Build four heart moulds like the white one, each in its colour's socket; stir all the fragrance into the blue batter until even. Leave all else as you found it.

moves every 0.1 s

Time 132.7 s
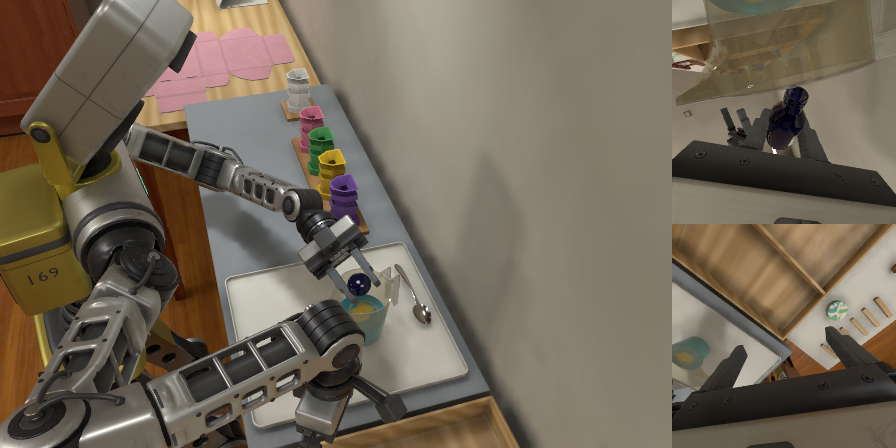C545 R502694345500600500466500406110e439636310 L516695407552510415579455542037e437708501

hold
hold
hold
hold
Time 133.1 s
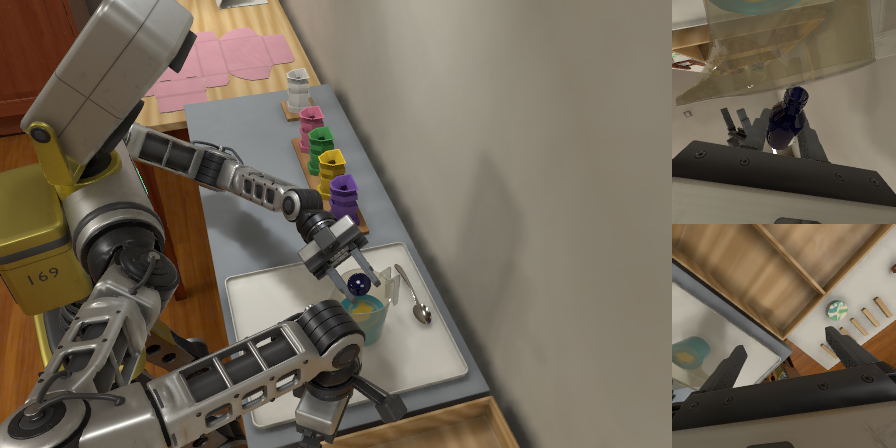C545 R502694345500600500466500406110e439636310 L516695407552510415579455542037e437708501

hold
hold
hold
hold
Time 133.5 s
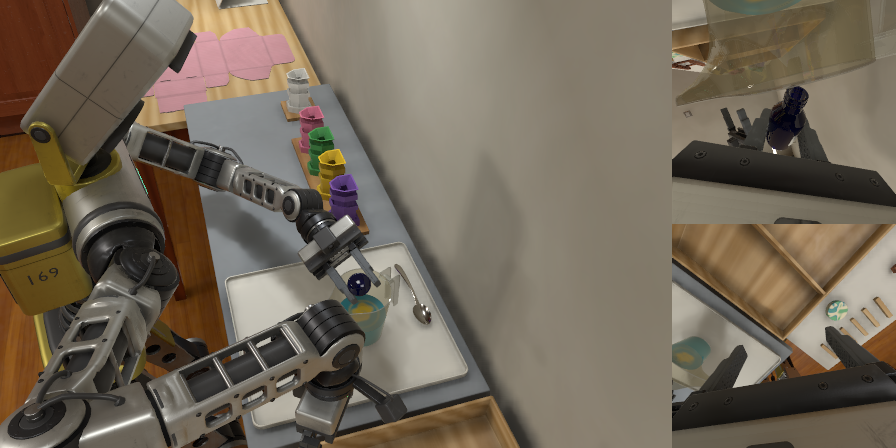C545 R502694345500600500466500406110e439636310 L516695407552510415579455542037e437708501

hold
hold
L498500498503501497500
L496502496507501492500
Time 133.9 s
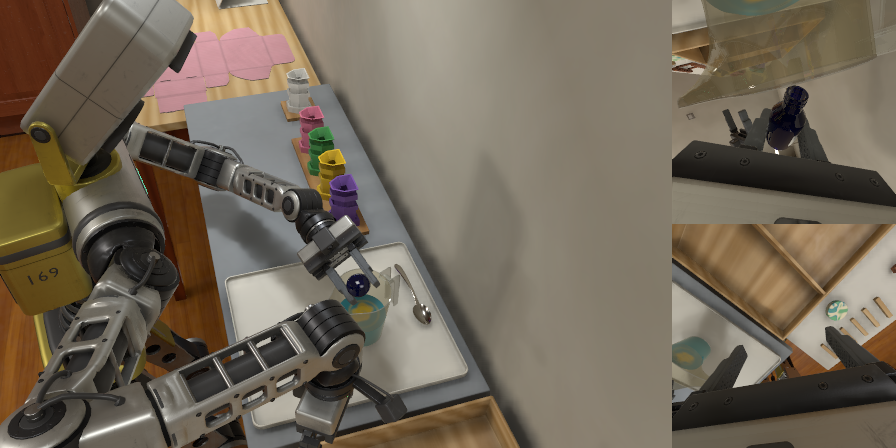C545 R502694345500600500466500406110e439636310 L515695406552512415577451540037e437707501

L493505494513502485500
L491507492518504479500
L490508491521506475500
L490507491523507473500
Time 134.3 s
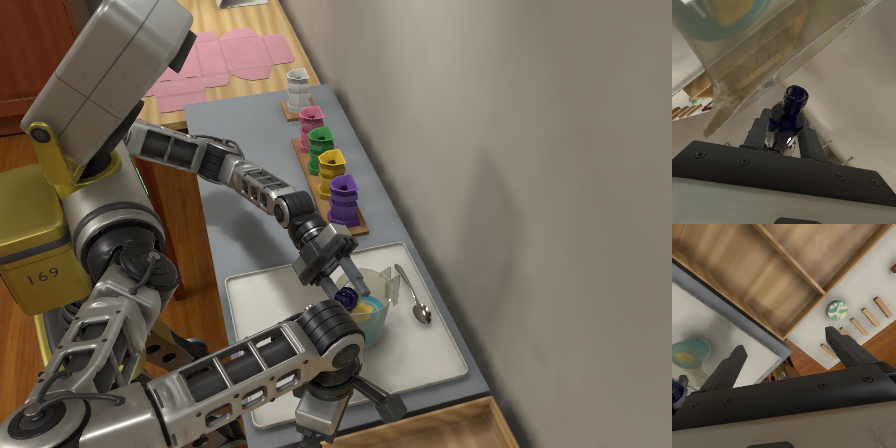C545 R502694345500600500466500406110e439636310 L512698402551519416558420517037e439704503

L490504492523508473500
L491502494523508473500
L492501497523509473500e510480506
L494501499523510474500
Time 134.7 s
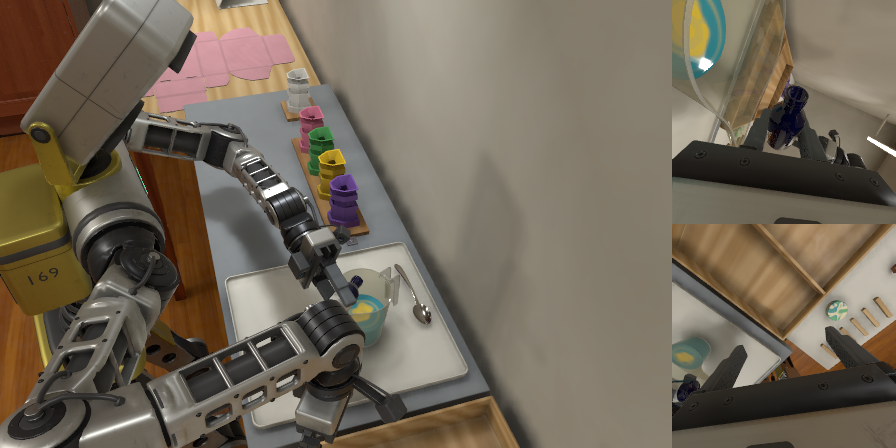C545 R502694345500600500466500406110e439636310 L508699400550528418521404480037e443696506

L495501500523511474500
L495500501523512474500
L495500502522512474500
L494501503522513474500
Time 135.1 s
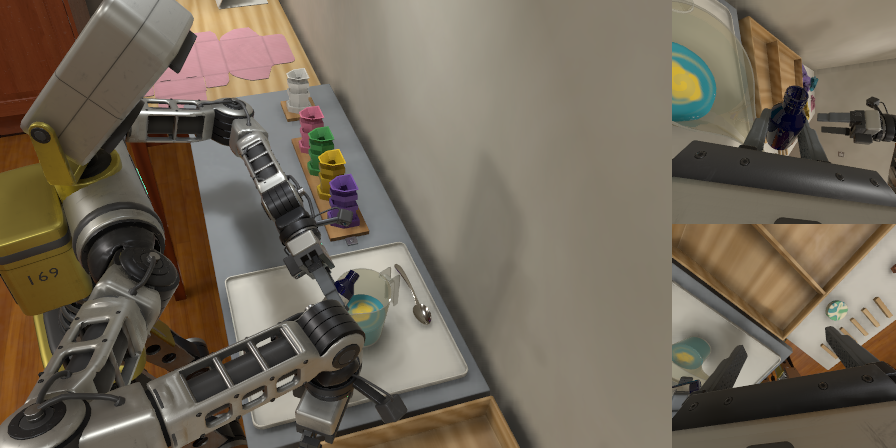C545 R502694345500600500466500406110e439636310 L506699400548536420483415451037e448682509

L494501505521513476500
L495500507519513479500
L495497508513509486500
L495493511507505493500
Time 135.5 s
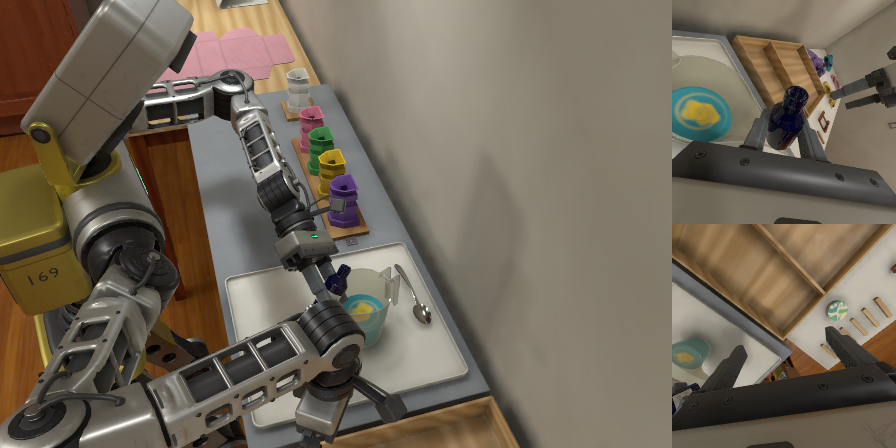C545 R502694345500600500466500406110e439636310 L503699404547544423449442436037e450667511

L491492522508506493500
L487493534512508489500e486462524
L483494542513510486500e478462531
L482496545513512483500e473464531
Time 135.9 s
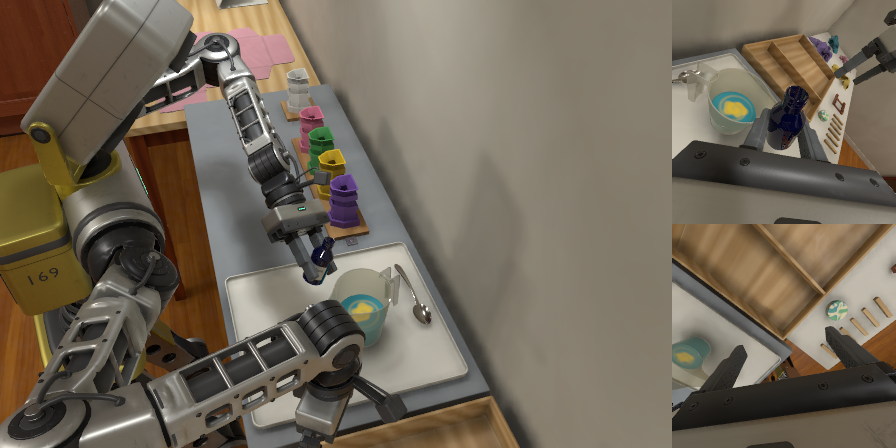C545 R502694345500600500466500406110e439636310 L497696419545549425433464436037e444653521

L482501545512512481500
L483507542509511481500
L486518534506509484500
L489529526504507488500
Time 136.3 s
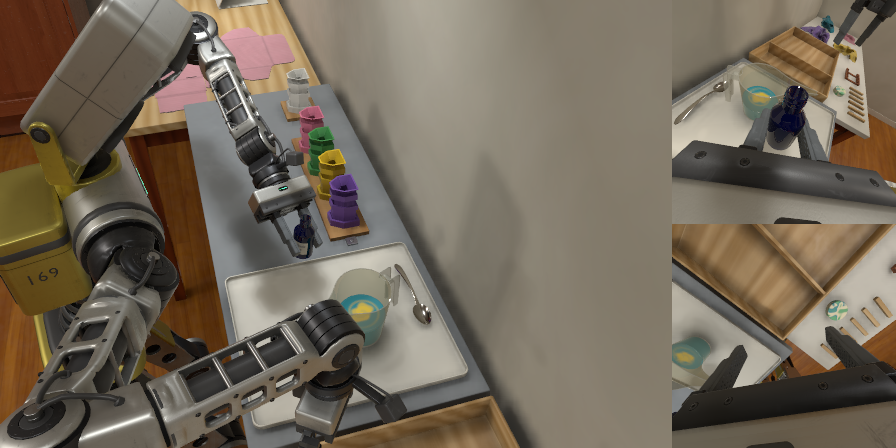C545 R502694345500600500466500406110e439636310 L490701435547546425418492444037e431649534

L493535517502505492500
L495536511501503495500
L497536507500502497500
L498535504500501498500
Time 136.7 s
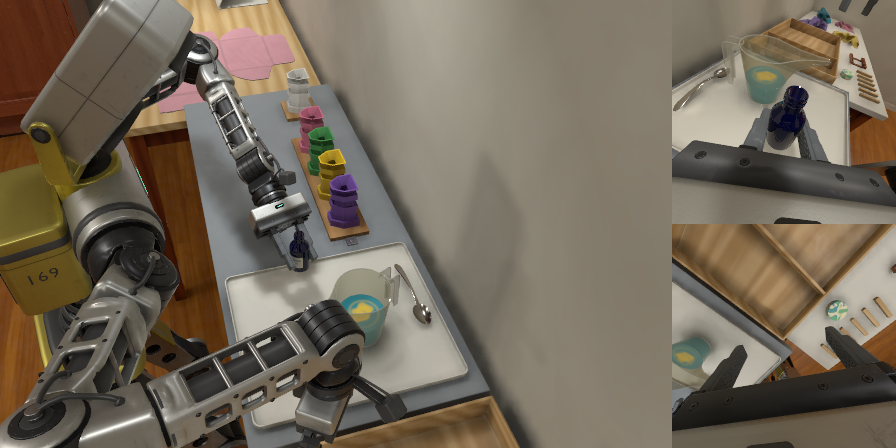C545 R502694345500600500466500406110e439636310 L488715440546544423415498448037e427663538

L499534502
L500532501500500499500
L500525500
L500517500
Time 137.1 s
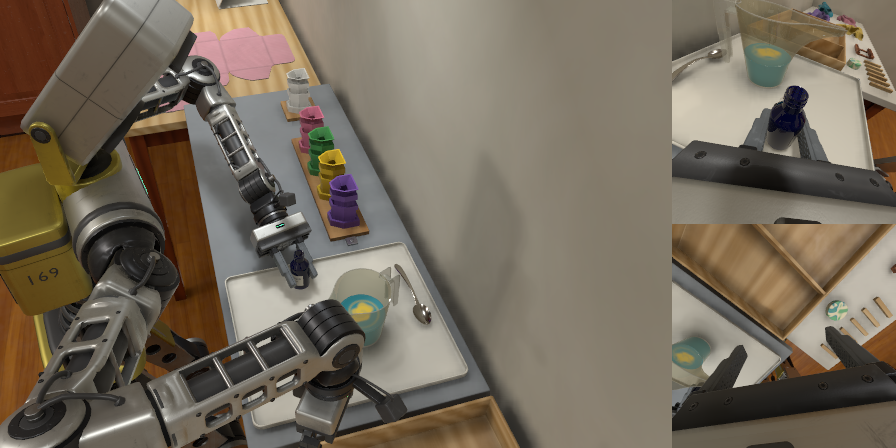C545 R502694345500600500466500406110e439636310 L488729440547543423415500448037e426675538

L500512500
L500509500
L500505500
hold
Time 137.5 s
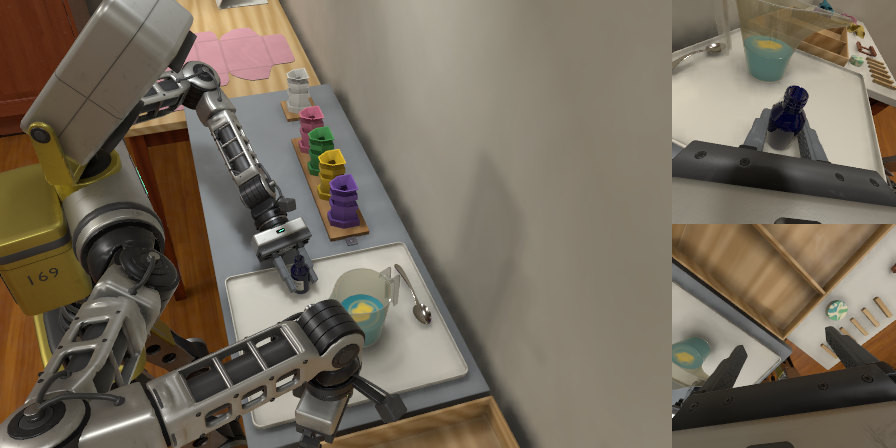C545 R502694345500600500466500406110e439636310 L488732440547543423415500448037e426678537

hold
R504503506499503499495 L500502500500500501516
R508506513499507498481 L500500500
R514511524499512497500 L500493500500500500500
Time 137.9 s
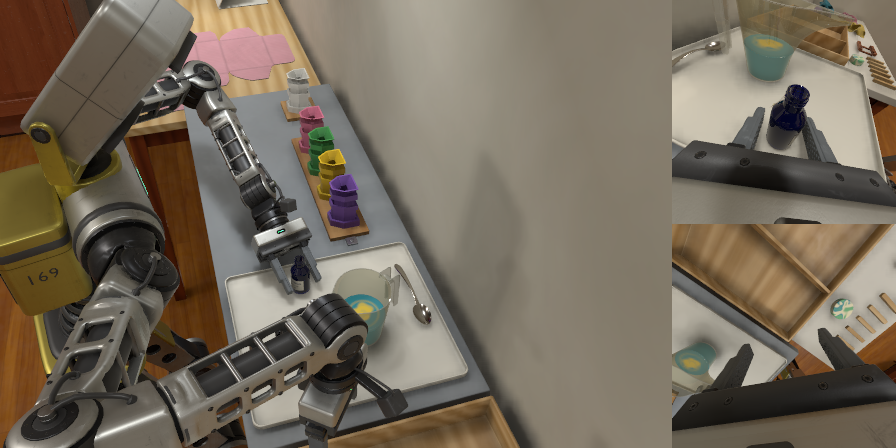C545 R504696349502600499459500409091e442636310 L488732440547543423415499448053e426677537

R519515533498517495485 L500485500
R523518540497520495500 L501472500
R524517543497520495488 L501462500
R522511541498518495500 L500460501
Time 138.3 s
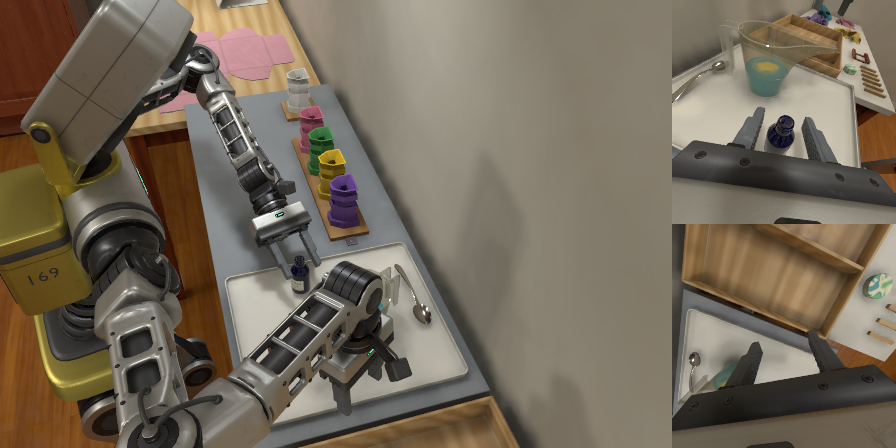C545 R514703367507599493435499424064e463646312 L488719440547543423415500448053e427668538

R518505537498515496500 L499463502501499500500
R516501535498513497492e551565531 L497467506502496501500
R515498535499511498500e544547536 L494475516505491504500e485481510
R514493536499508498500e538520536 L491481526507486506500e478485513
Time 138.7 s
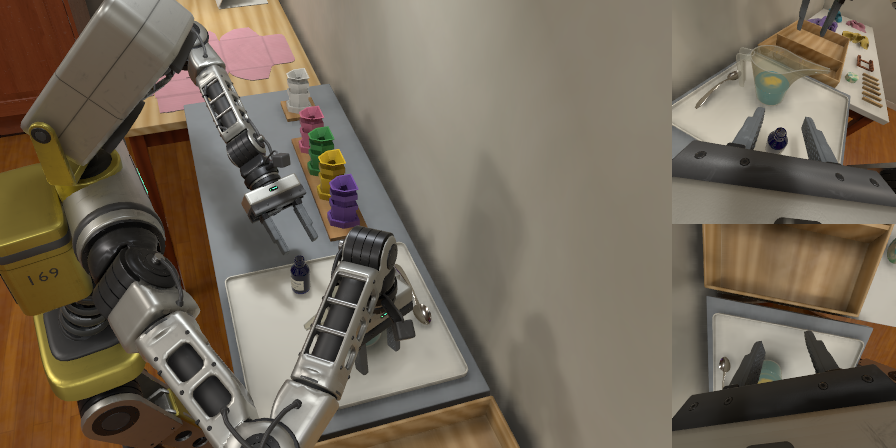C545 R521703382509599489422500437056e484671325 L486706445552550430420499440053e423656541

R513492536498507499494e533497532 L488485532509483507500
R514490537498507499500e531485533 L486487536510480509500
R515488539498508498493e529481535 L484490540510478511500
R516486543499508498500e527480539 L481490545510476513500
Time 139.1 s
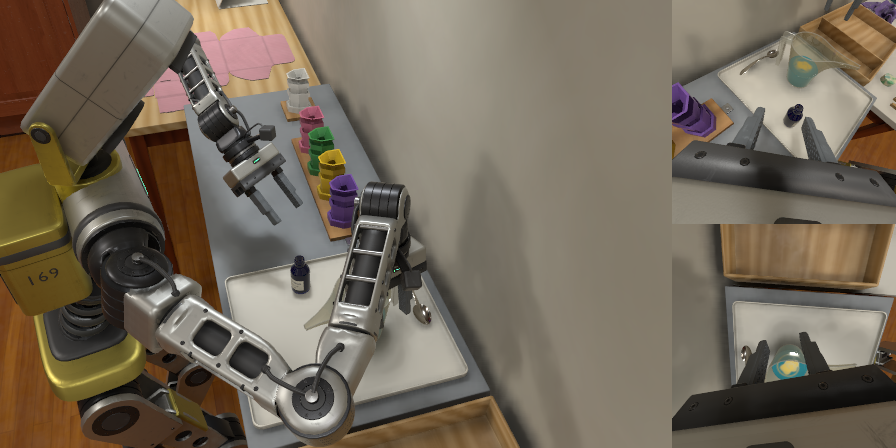C545 R527698399510598484416500446043e498667340 L479700462561566457443499418053e412648546

R517485547499509498493e525478545 L478490550510473516500e472468504
R517485549498509498500e522477550 L476490553509471518500e472470501
R518485549498509499493e518476552 L474491553507471519500e471477500
R518489549498509499500e512473552 L473490553505471519500e472484500
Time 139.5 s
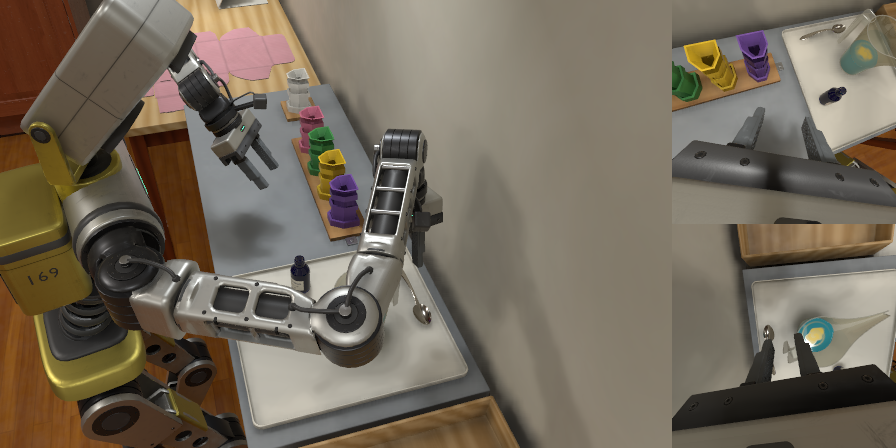C545 R534691420509597479409500459029e508657362 L468696484552585490482500402053e399636547

R517495548498509499496e506473551 L473490552503471520497e473489501
R515509542498508499500e502479545 L473489550500471520500e474495502
R513525535499506499500e500488538 L472489549498471520500e475499502
R510536524500504499500e500501526 L472490547497471519500
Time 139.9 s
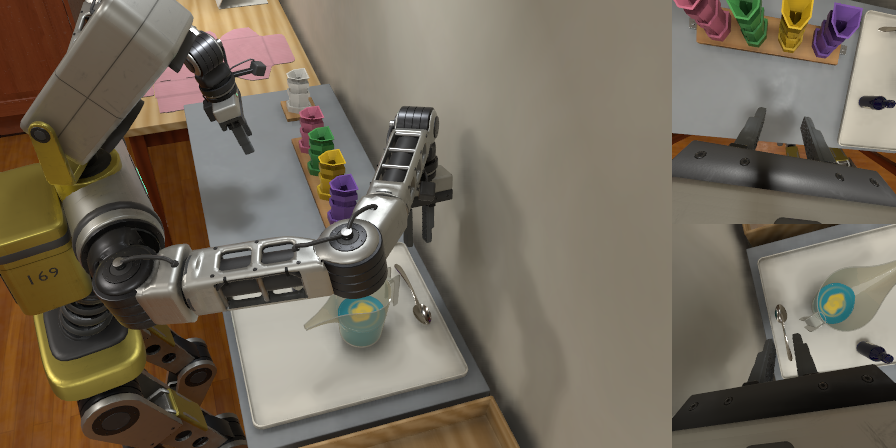C545 R540697437508596475405500470025e509648382 L455691506526596506525499403050e387634548

R506542515500502500500 L473492544495472518500
R503544508500501500500 L476496541493474517500
R501541504 L478501538493476515500
R501532502 L486507525495484510500
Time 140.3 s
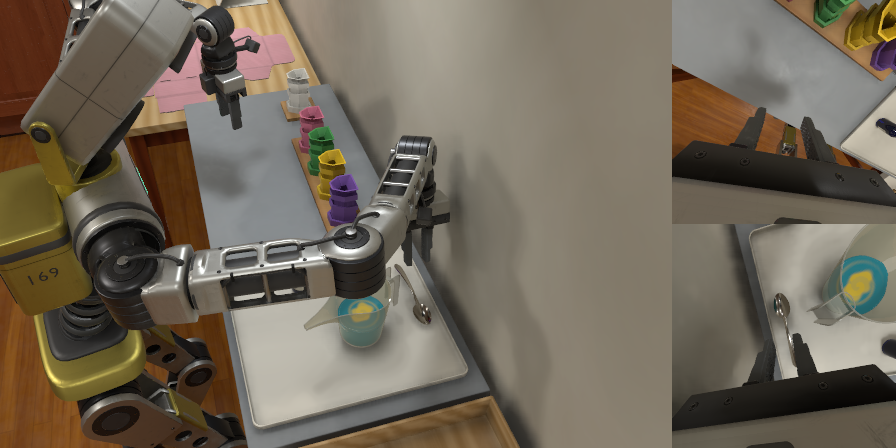C545 R541713440508596474404500472025e509655388 L446690521503600502556500417050e378639549

R500521501501500500500 L494512510498493504500
R500511500 L499509503500498501500
hold
L501501500
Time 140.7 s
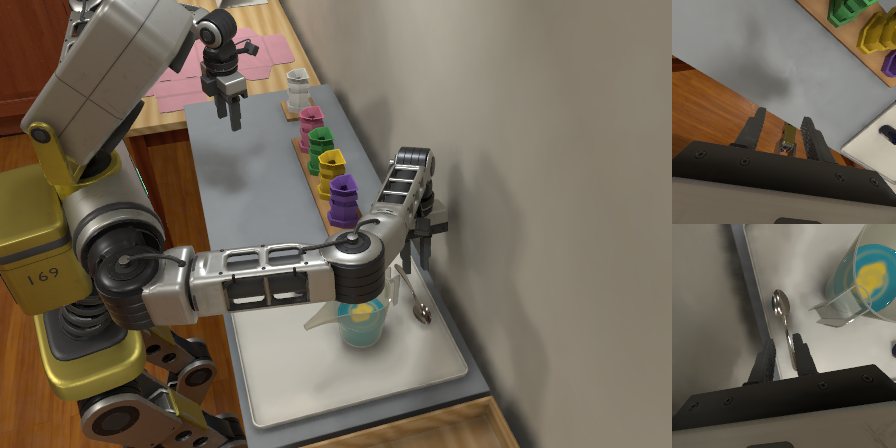C545 R541719440508597475404500472025e510658388 L444693524500600500561500421050e377641550

hold
L500500500
hold
R499502500
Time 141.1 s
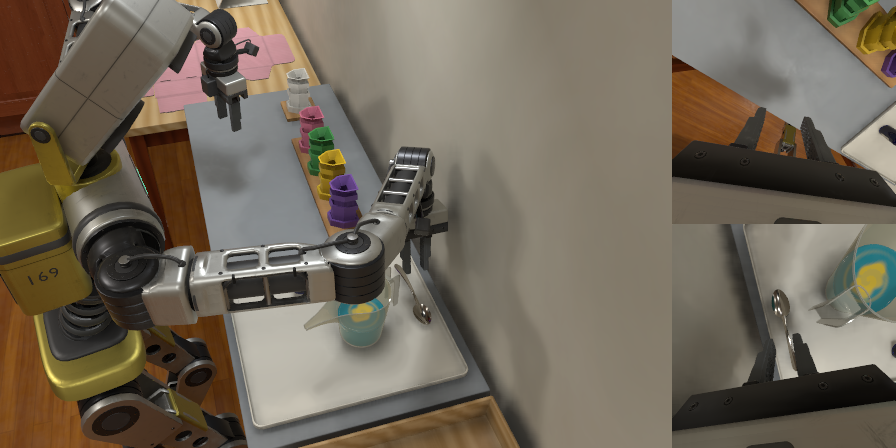C545 R541719440508597475404500472025e510658388 L444693524500600500561501421050e377641550

R498506502500499500500
R497514502
R497525502500499500500
R499530501
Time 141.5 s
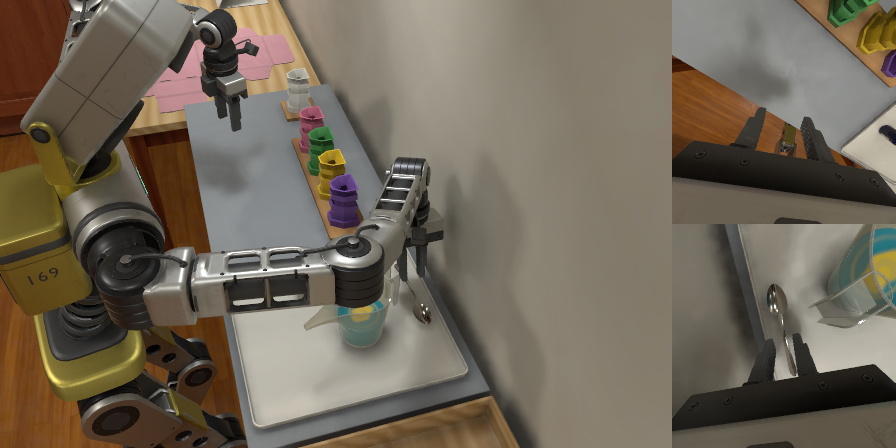C545 R540727441508597475404500470025e510661388 L444693524500600500561501421050e377641550

R500527501
R500522500
R500516500
R500509500
